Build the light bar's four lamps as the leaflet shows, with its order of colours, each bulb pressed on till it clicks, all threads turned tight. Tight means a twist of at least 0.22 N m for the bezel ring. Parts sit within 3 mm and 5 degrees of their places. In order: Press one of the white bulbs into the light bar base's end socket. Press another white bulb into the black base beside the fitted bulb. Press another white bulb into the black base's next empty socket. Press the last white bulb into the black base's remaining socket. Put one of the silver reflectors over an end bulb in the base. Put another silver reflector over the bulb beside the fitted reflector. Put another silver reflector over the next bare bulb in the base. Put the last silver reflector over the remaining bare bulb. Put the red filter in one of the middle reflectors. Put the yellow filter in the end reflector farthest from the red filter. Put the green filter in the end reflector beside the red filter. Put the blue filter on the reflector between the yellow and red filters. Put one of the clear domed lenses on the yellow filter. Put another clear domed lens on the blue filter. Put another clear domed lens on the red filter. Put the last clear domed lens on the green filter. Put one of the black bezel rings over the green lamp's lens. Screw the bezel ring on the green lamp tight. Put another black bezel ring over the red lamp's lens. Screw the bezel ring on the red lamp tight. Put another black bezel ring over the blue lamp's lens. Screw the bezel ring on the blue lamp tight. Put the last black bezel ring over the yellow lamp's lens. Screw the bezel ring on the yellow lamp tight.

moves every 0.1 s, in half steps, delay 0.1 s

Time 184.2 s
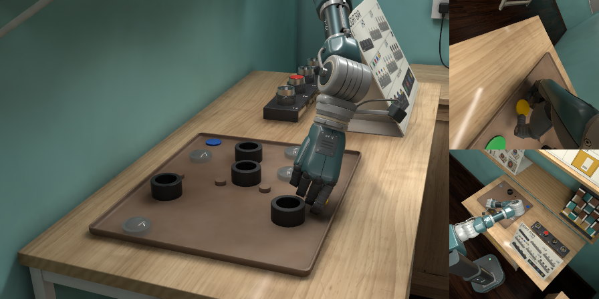C523 R537625479483594531474526407020t516523607i517572607m506544574r490540566l479539559e558529557

Rt501503500i501495501
R504506509t501503500
Rt500502500i500495501
Rt500500499i500498499
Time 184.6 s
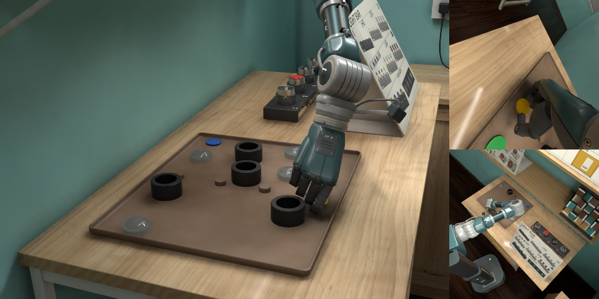C523 R537625479483594531474526407017t517525607i517570608m506544574r490540566l479539559e558529557

Rt500502499i501496499m500500498r500501498l500500498
Rm500500497r500500497
Rt500504499m500500497r500500497l501500497
Rt500503499m500500497r500500497l501501498
